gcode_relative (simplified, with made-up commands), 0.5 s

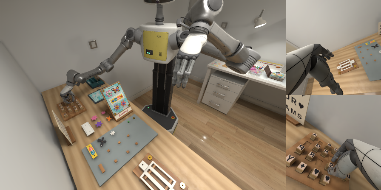R 708 -498 55, 0 0 -100, 95 -31 0, 10, tips 15 32 134, 16 70 135, 7 47 80, -11 43 71. L 593 356 474, 0 0 -100, -100 0 0, 104, tips 9 10 133, 25 -112 135, 7 -113 135, -11 -113 131. Base. Camera 1015 451 712, -65 -43 -63, -52 85 -4

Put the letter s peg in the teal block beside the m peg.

T1 G91 G1 X-0.4 Y-0.6 Z-9.2 A0.0 B0.0 C0.0 S0.9
T1 M100 (thumb) 0.6 6.1 -0.7
T1 M100 (index) 0.3 -6.3 -0.6
